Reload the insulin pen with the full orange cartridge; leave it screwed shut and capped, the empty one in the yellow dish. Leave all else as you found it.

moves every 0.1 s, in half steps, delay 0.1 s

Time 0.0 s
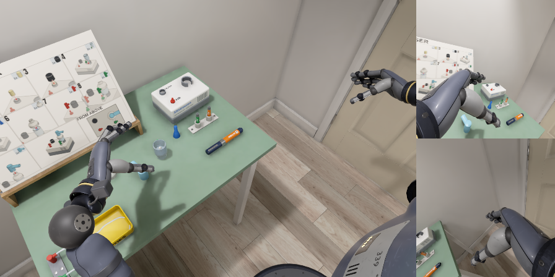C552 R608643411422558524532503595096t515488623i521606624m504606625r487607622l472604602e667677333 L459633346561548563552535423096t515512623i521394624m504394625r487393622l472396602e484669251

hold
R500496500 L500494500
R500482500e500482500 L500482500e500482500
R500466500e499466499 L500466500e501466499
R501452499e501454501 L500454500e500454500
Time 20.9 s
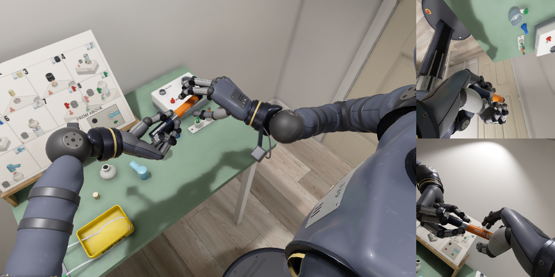C552 R490618368421558522450420532042t515518624i524575625m507575626r490540562l478539556e598649393 L479620356567486572462409518011t515467624i524440625m507441625r490457556l478458551e444611246

R506492519430480469500r500500502e498442554
R504496519422482469500r500500502
R501500516412486467500t500501500r500500502l501500502
R500502511402492468500r500500502
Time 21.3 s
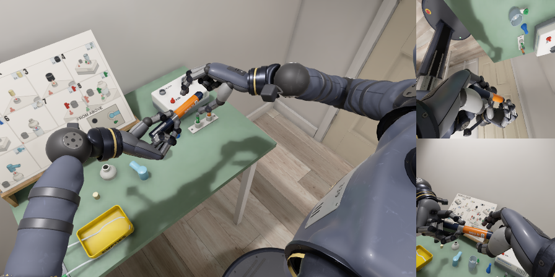C552 R491617371437573474430461559043t515518624i524575625m506576626r490540564l478539558e598638402 L479620356567486573462409518011t515467624i524440625m507441625r490457556l478458551e444611246

R498504510396500471500r500500502
R500506508395510472500l500500501e497512491
R501508504396518474500
R503510503399528471500
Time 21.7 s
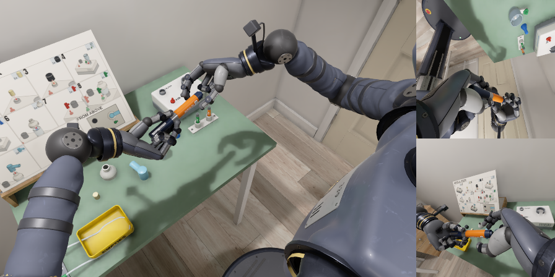C552 R492617371446545429433527569042t515518624i524575625m506576626r490540566l479539559e597640401 L479620356567486573462409518011t515467624i524440625m507441625r490457556l478458551e444611246

R503510500408534468500
R503508497425534466500
R503506497443528468500
R501502499463518475500
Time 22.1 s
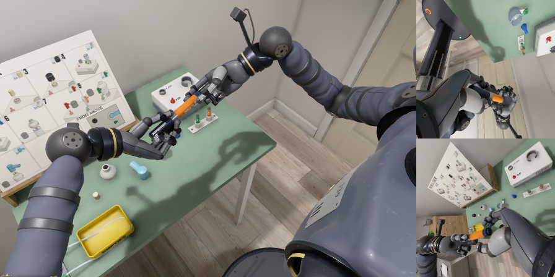C552 R492618371435516426460576551042t515518624i524575625m506576626r490540566l478539559e594644397 L479620356567486573462409518011t515467624i524440625m507441625r490457556l478458551e444611246

R500500500479508484500
hold
hold
R501500499500500500500
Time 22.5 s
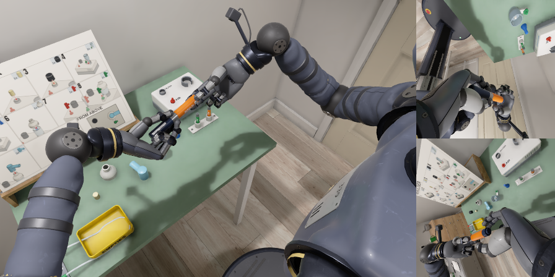C552 R492618371433514427468583545042t515518624i524575625m506576626r490540566l478539559e592644397 L479620356567486573462409518011t515467624i524440625m507441625r490457556l478458551e444611246

hold
R500500500
Rt500505500i500496500m500494500
R499500501499500499500
R499500501496498498500t500505500i500495500m500494500
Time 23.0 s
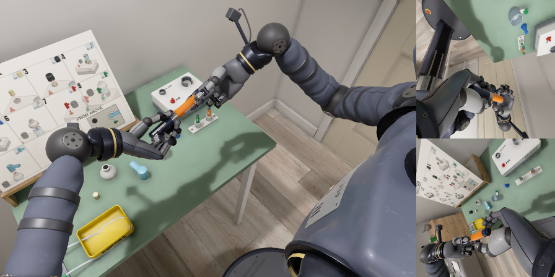C552 R492618371433514427468583545037t515521624i524573625m506572626r490540566l478539559e592644397 L479620356567486572462409518011t515467624i524440625m507441625r490457556l478458551e444611246

R500500503497498503500t500504500i500496500m500494500
R500500503t500504500i500496500m500494500
R499500501501498501500t500504500i500496500m500494500
Rt500504500i500496500m500494500
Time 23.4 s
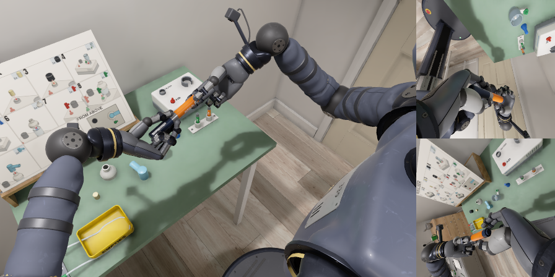C552 R491618371434512426467584543025t515526624i524568625m506565626r490540566l478539559e592644397 L479620356567486572462409518011t515467624i524440625m507441625r490457556l478458551e444611246

R500500500t500504500i500496500m500494500
Rt500505500i500495500m500494499
Rt500505500i500495500m500497499
Rt500499500i500495500m500499499
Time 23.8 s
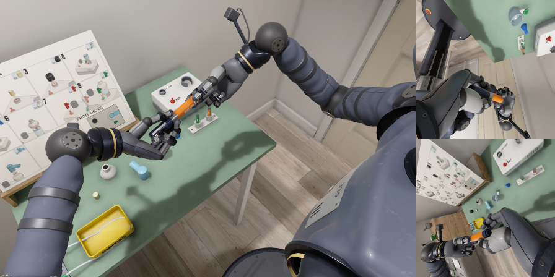C552 R491618371434512426467584544016t515529625i524562625m506559626r490540566l478539559e592644397 L479620356567486572462409518011t515467624i524440625m507441625r490457556l478458551e444611246

Ri500495500
Ri500495500
Rt500505499i500499500
Rt501514496i499497498m500495498r500500498l500500499
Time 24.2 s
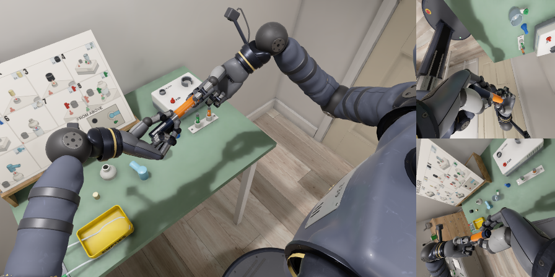C552 R491618371434512426467584544016t515527625i524558626m506559625r490540566l478539559e592644397 L479620356567486572462409518011t515467624i524440625m507441625r490457556l478458551e444611246

Rt502519495i499494497m500493497r500500497l501500497
Rm500492497r500500497
Rt501515496r500500497l501501497
Ri498492498r500500497
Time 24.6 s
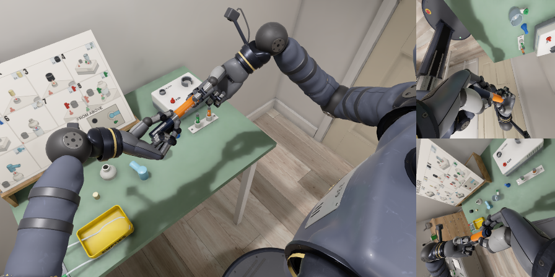C552 R491618371434512426467584544012t515531624i524559625m506559625r490540563l479539557e592644397 L479620356567486573462409518011t515467624i524440625m507441625r490457556l478458551e444611246

Ri498492497m499492496r500500497l501501498e510490510
Rr500500497l500500498e523470528
Re535452541
Rm500493497r500501497l500500498e537444542
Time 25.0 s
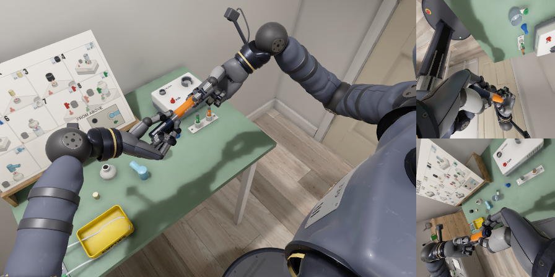C552 R491618371434512426467584544012t515531624i524558625m506558625r490540559l479540554e597638402 L479620356567486573462409518011t515467624i524440625m507441625r490457556l478458551e444611246

Re534442539
Re530442535
Rr500501499l500501499e527440532
R500498500501500501500e525446526 L500500500499500499500
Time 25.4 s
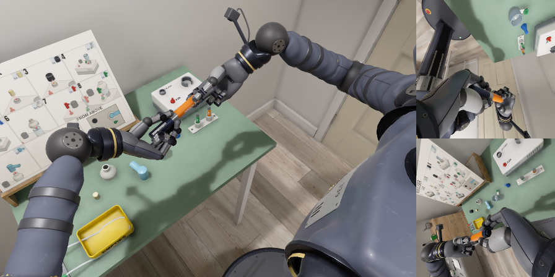C552 R491618371434512426467584544012t515531624i524558625m506558625r490541557l479540552e603626410 L479620356567486573462409518011t515467624i524440625m507441625r490457556l478458551e444611246

R500498500507498510500e521472513 L500500500493500493500
R503500500514498517500r499501499l500501499 L500500500486502485500
R503500500522496523500 L500500500481504480500t502481493m499512494
R501498501529496531500 L500498500478504474500e498494518
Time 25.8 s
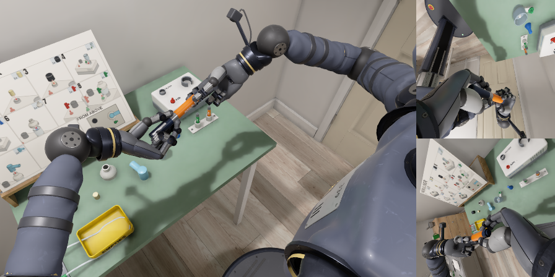C552 R492618371434512426459577549012t516531624i524558625m506558625r490542556l478542551e607623411 L479620356567486573456414524011t515467624i524440625m507441625r490457556l478458551e444612248

R500500500533496538500t501516495m499492496r500501500 L500498500473504468500
R500500500537494542500t501515496m500493497 L500500500467504462500
R500500500544492550500t501516495m500492496 L501500499462506456500
R501500501549492558500t501518494i498491497 L500500500456508450500
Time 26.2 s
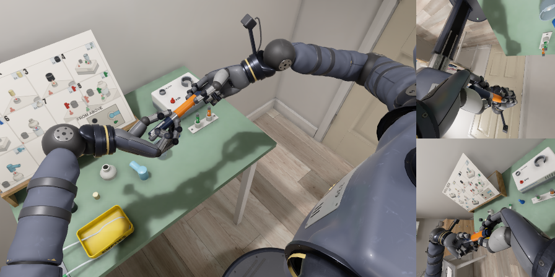C552 R491618371434512426438547563012t516531624i524558625m506558625r490543556l478542551e614627408 L479620356566485574437435543011t515467624i524440625m506442625r490457556l478458551e444612254

R501500501558492569500t501520493i498490496m499491496 L500500500450510440500
R501500501567490577500t501521493m499490496 L500500500443510433500
R500500500569490580500i498489496 L500500500440510430500
R501500501571490582500m500490495e486494508 L500500500440510430500
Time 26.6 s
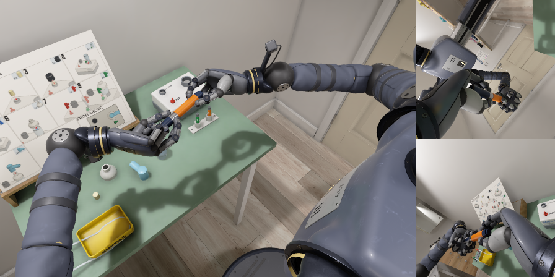C552 R492618371434511426426480564011t516532624i524558625m506558625r490543556l478542551e619629405 L479620356564485575424489563011t515467624i524440625m506442625r490457556l478458551e446618261

R500500500571488582500 L499500499440508430500
R501498499571486582500 L499500499440508430500
R503498497569488580500 L499500499440510430500e510526488
R503498497569488580500 L499500499440510430500
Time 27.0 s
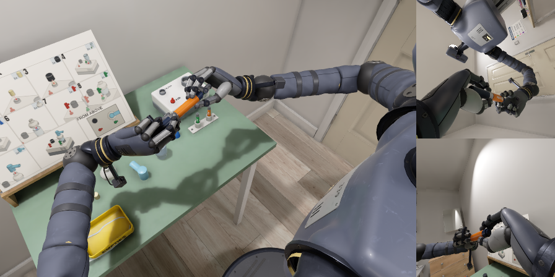C552 R491618372433510426454416529011t516532624i524558625m507558625r490543556l478542551e609631406 L478620356562487577440555558011t515468624i524441625m506442625r490457556l478458551e449624260

R501498499569486580500 L497500500440510430500
R501498499571486582500 L500500500440510430500
R501500499571486582500 L499500499440508430500
R501500499569486580500 L499500499440508430500e503504445
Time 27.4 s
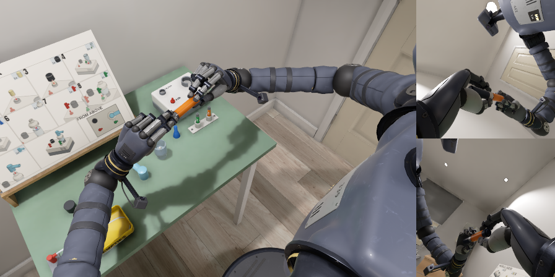C552 R492618372434509426511403478011t516531624i524558625m507558625r490543556l478542551e593632406 L478620357562490577484595526011t515468624i524441625m506442625r490457556l478458551e451629252

R501498499569488580500 L500500497440510430500
R503498500571488579500t499514496i498493498m499493497 L500500500440510430500t503480493
R503498500571488579500 L500500500439508431500
R501498499571488579500i498492497 L500500497439508431500
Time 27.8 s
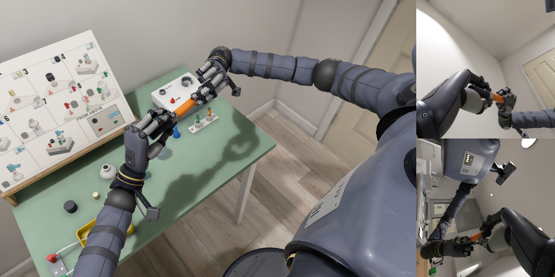C552 R492618372435510425561449440012t516531624i524558625m506558625r490543556l478542551e581626408 L478621357563492577535592481011t515468624i524441625m506442625r490457556l478458551e451628240

R501500499571488579500 L500500497440510430500e500478448
R501498499571488579500 L499500499440510430500
R501498501568488576500 L499500501443508436500
R501500501563488570500 L499502501446506439500
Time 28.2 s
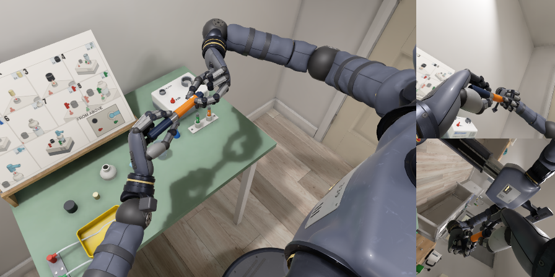C552 R492618371435510425575525439012t516531625i524558625m506558625r490543556l478542551e580618411 L478621356565493575569546445011t515468624i524441625m506442625r490457556l478458551e452624230

R501500501554490561500 L500500500452506446500
R500500500545492551500t500516495 L503500497462508456500e483456488
R500500500539494545500t499515496 L501500499466508461500
R500500500539494545500 L499500501463506461500
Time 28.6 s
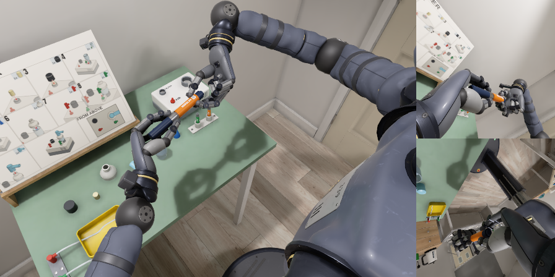C552 R492618372436511424556574463012t516531624i524558625m506558625r490543556l478542551e584616413 L478621356567493574574499433011t515468624i524441625m506442625r490457556l478458551e449616227

R501500501545494551500 L499500501461506455500
R500498500549492555500 L500500500458506452500
R501498499550492557500 L501500499455508449500
R501498499552492558500 L500498500454508447500
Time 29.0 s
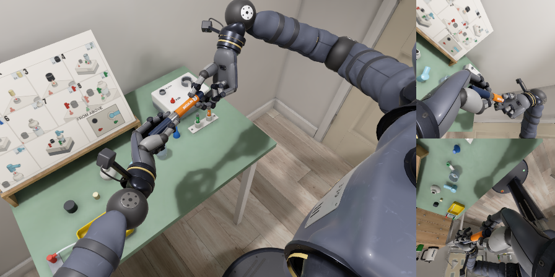C552 R492618372435512425523597495012t515531625i524558625m506558625r490543556l478542551e593616414 L479621356568491573563456436011t515468624i524441625m506442625r490457556l478458551e443595231

R500500500554492561500 L499498501452508446500
R501500501560492567500t500515495 L497498500447508443500
R501500501564490574500 L497498500441510437500
R501500501561490571500t500517494m500492496 L500498500444510437500
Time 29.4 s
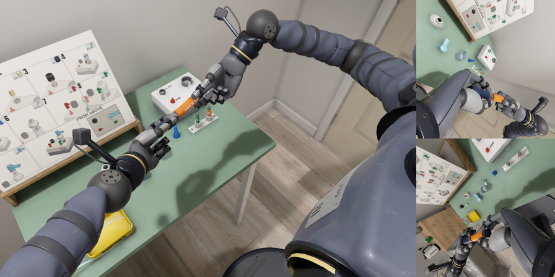C552 R492618372434512426475590536012t515531625i524558625m506558625r490543556l478542551e605620412 L478621356568489572531415458011t515468624i524441625m506442625r490457556l478458551e443573238

R500500500556492563500t500519494i498491497m500491496 L500500500451508445500
R500500500544494550500t501521493i498490496m500490495 L500500500462506459500
R500500500531496536500 L499500499473506471500
R503500503516498520500t500519494m499491496 L500500500486504483500
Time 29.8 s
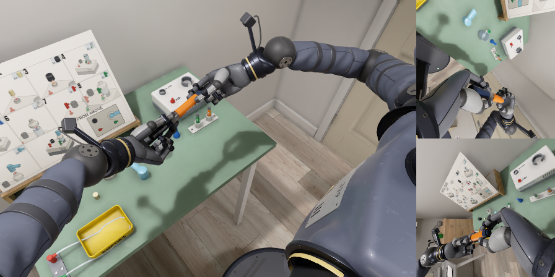C552 R492618372434512426441553561012t515531624i524558625m506558625r490543556l478542551e614624409 L478621356568488573495401488011t515468624i524440625m506442625r490457556l478458551e443571243

R505500506t500514496i498493498m499493497
R505500506 L500498500499500499500
R503500503
Ri499492497
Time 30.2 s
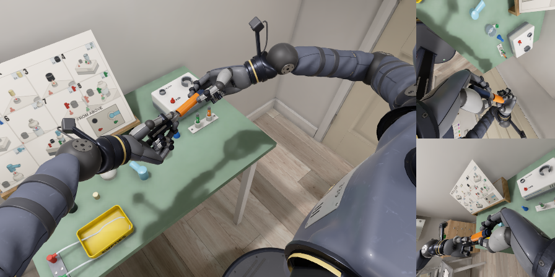C552 R493618373434511426438546563012t515531624i523558625m506558625r490543556l478542551e616624409 L478620356568488572489401493011t515468624i524440625m506442625r490457556l478458551e442572244

hold
Lt503481494i498510497
R505498506t500513496i499494498m500494497 Lt503483494i498509497m499510495
R514498515 Lt502483495
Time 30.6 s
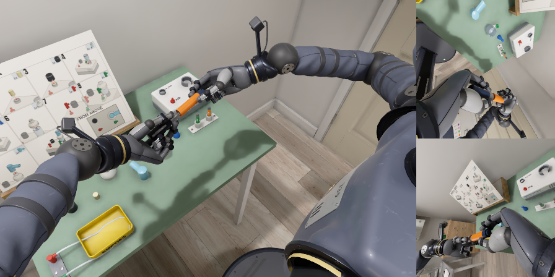C552 R493618373434511426438546563012t515531625i524558625m506558625r490543556l478542551e616623409 L478620356568488572490401493011t516468624i524440625m506442625r490457556l478458551e442572244

R522502523497502491500t500512497 Lt501484495i498509497m500509496
R526508531494504479500 Lt500485495
R524520529485506457500 Lm500508496
R520532525478512438500t501512497m500495498 Li498508497
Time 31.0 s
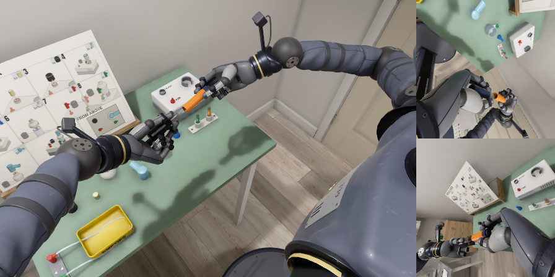C552 R498619378434516427445555562012t515531625i524558625m506558625r490543556l478542551e620618410 L478620356568488572490401493012t516468624i524440625m507442625r490457556l478458551e442572244

R516540520476518427500t501513496m500494498
R515544519476522424500t501515495i498493497m500493497 Lt500485496
R515544519474526423500t501516495i498492497 L500500500
R516544520476532424500m500492496
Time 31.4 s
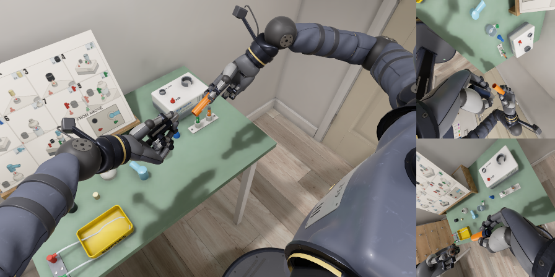C552 R502629383438537431491584553012t515531624i524558625m506558625r490543556l478542551e608614414 L478620356568488572490401493012t516468624i523440625m506442625r490457556l478458551e442572244

R515546519479536424500
R515546516480540426500
R514546517483544429500
R514546517485548432500e442478502
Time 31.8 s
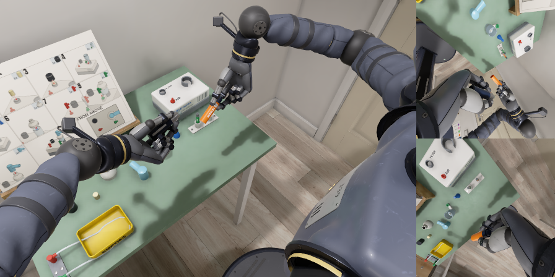C552 R505639388446559440550580533012t515531624i524558625m506558625r490543556l478542551e593612415 L478620356568488572490401493012t516468625i523440625m506442625r490457556l478458551e442572244

R515546516485552434500e452466504
R515546519488556437500e457458504
R515546519491560440500e462470500
R515546519492562442500e465480497
